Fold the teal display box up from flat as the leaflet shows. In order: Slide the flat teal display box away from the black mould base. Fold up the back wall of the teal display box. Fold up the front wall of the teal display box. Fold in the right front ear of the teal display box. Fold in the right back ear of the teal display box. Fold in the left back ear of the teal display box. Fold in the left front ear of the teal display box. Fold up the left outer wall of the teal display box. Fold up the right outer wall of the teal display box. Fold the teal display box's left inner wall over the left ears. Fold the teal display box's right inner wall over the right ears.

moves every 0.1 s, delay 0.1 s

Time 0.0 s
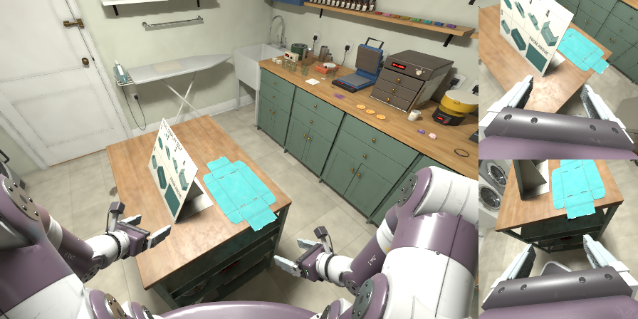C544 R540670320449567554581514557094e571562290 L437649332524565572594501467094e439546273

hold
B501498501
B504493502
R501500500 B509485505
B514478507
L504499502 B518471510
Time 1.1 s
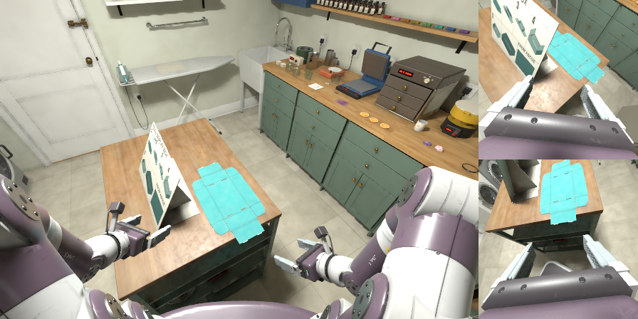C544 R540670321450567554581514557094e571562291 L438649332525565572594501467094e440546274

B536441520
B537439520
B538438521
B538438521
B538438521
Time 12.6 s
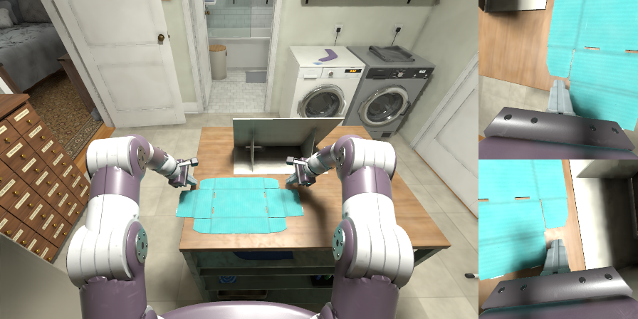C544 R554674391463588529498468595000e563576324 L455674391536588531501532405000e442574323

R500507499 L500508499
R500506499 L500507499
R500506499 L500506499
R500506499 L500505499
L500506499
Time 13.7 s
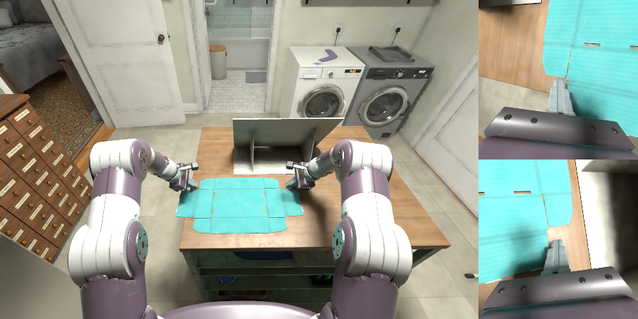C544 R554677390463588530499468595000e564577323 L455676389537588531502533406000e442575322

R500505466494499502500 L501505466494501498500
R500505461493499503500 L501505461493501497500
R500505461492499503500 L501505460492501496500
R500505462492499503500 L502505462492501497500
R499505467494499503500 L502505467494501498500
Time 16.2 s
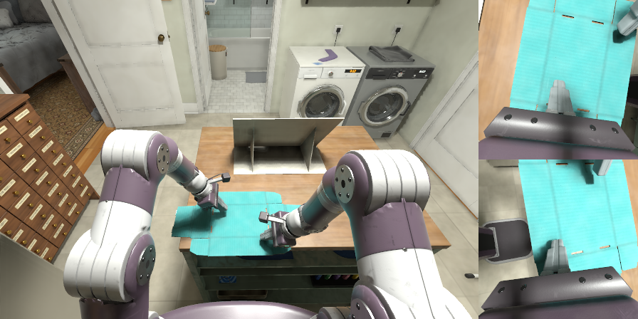C544 R520673329457588520499477597000e545557292 L491671358544589505503504400000e461564315

R470501464e483496484 L518510493497500499500
R476506471e485503490 L510511496498500499500e505506505
R484513478500500501500e488510499 L503509499e503506508
R492519490e490516512 L500508500
R497520499e493517519 L500507499e500504503
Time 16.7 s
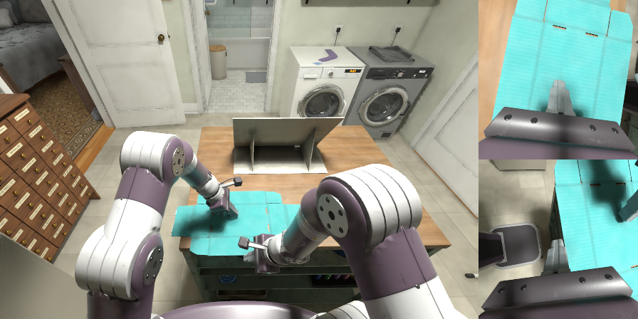C544 R508677314456587521498476597000e538559289 L498676357545589501502500400000e464567318

R500514502e495513514 L500507499
hold
hold
hold
hold
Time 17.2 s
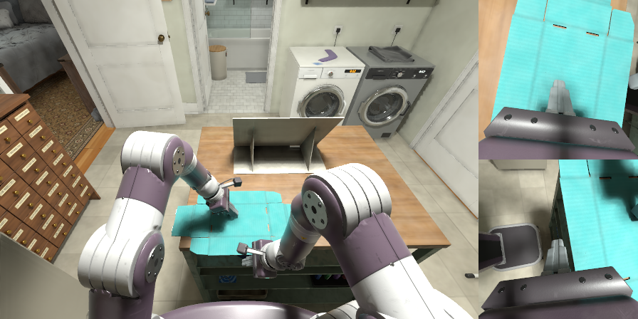C544 R508681315456587521498476597000e537562293 L498675357546589502503501400000e464566319

hold
hold
R500499501
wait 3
R499499507 L500508499
R499497513 L500510499
R499492511
R500487506
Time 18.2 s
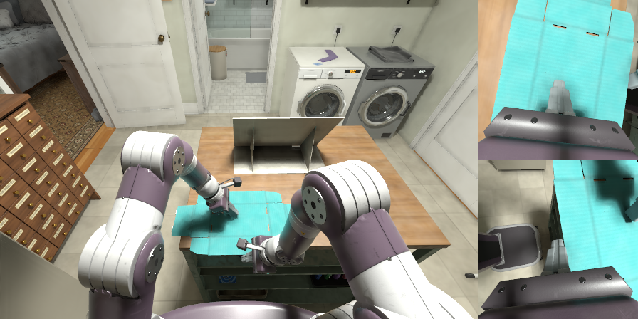C544 R507679319456587520498476597000e537561295 L498675357546589502503501400000e464567319

R499481505
R499477508
R499475514
R498475520
R498478526
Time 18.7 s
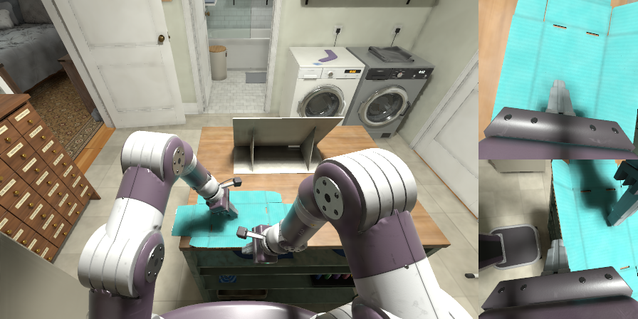C544 R508668323456588520498477597000e539552291 L498675358546589502503501400000e464567319

R498482530
R498490532
R498497531
R498504529
R498509528
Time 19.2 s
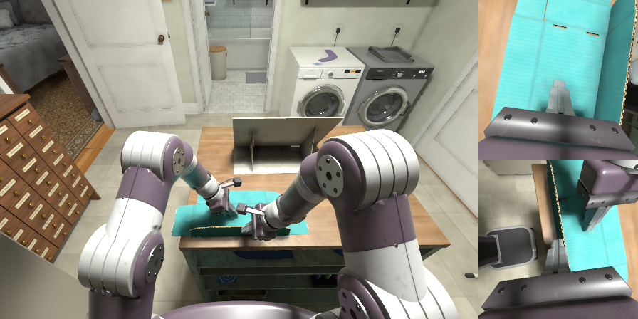C544 R507664337456587520498477597000e539550298 L498675358546589502503501400000e464567319

R498513523
R498515518
R499511511
R499504503
R499492491
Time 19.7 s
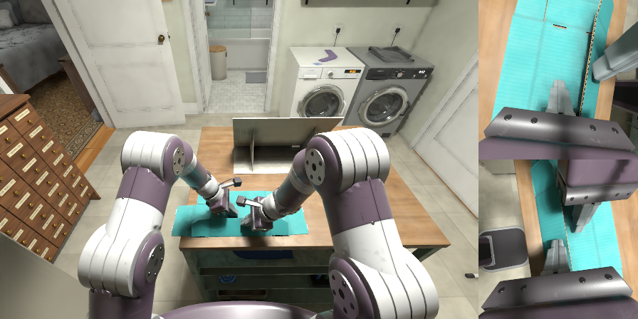C544 R507668343456587521498476597000e539555304 L498675358546589502503501400000e464567319

R500482479
R500485465
R499491460499500501500
R499486474493499502500
R499478496487499503500
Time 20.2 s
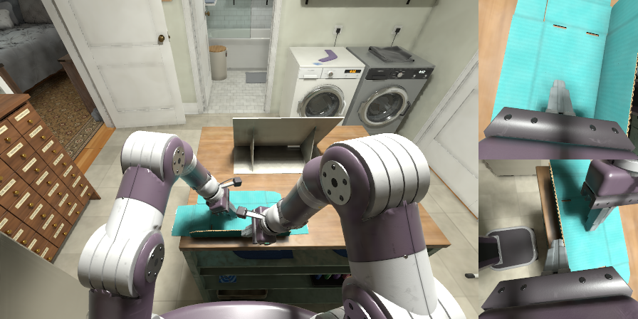C544 R507660329454587519499479598000e540547292 L498675358546589502503501400000e464567319

R499485522483499503500
R499497537483499502500
R500503529488499501500
hold
R500500501
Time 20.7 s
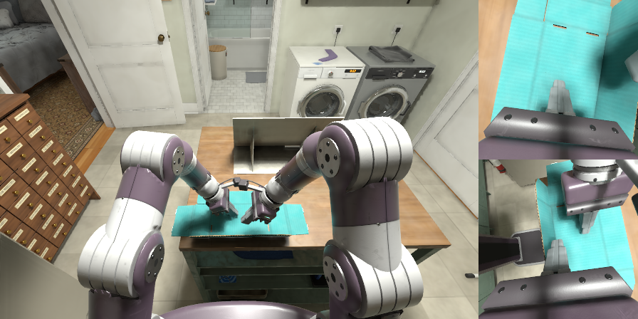C544 R507657339452587499498500600000e541549302 L498675357546589502503500400000e464566318

hold
R500501501 L500508499
R500507504 L499498499
R500512507500501499500 L498488502500501500500
R499515508 L499487518502500499500
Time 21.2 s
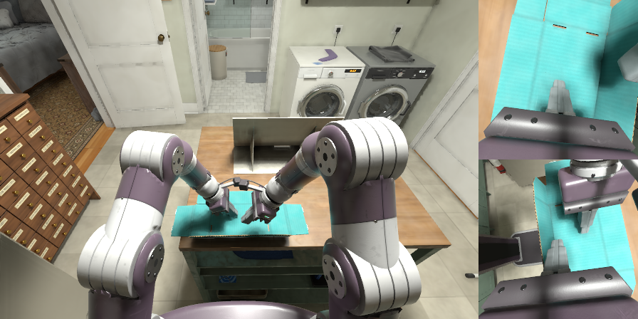C544 R507660340452588499498500600000e541550303 L497673357546589501502500400000e464565316

R499515507501500499500 L499492534502500499500
R500515507500500499500 L499498542501500499500
R500515507500500499500 L499500545502500499500
R500515507 L499500544
R500516507501500499500 L499500542502500499500
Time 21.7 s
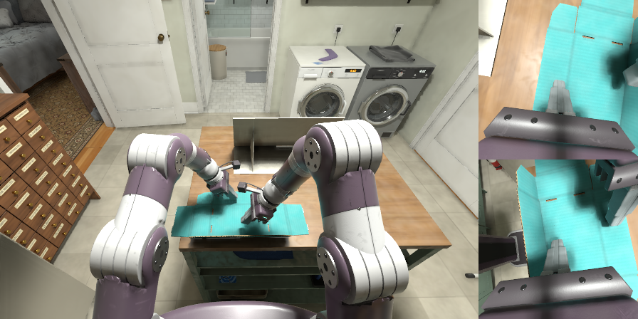C544 R507669345453588499498500600000e539556311 L497672380547588503502503400000e463574325

R500515508 L499502533503500499500
R500514509500500499500 L500506522
R500511505 L500507511
R500508502 L500508503
R500507499 L500507499
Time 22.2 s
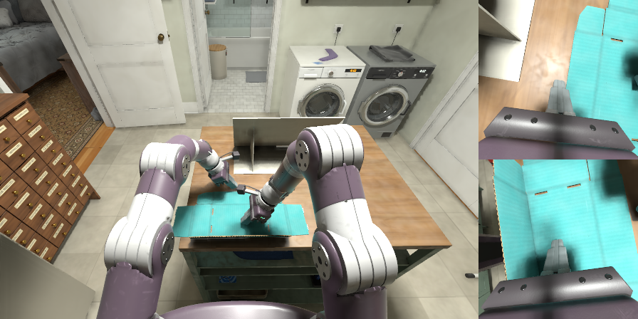C544 R507675348454589498498501600000e538562316 L497675388548588505502505400000e462583329

R501507499 L500507499
R501506499
L500504500
L500504500500500500500
R500506499500500499500
